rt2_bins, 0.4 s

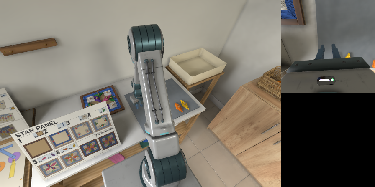R 477 -100 67, 0 -1 -100, 14 -99 1, 24. Base. Camera -6 117 798, 60 -28 -75, -43 -90 0

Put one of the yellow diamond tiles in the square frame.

0 75 72 127 129 128 112 198 128 128 128
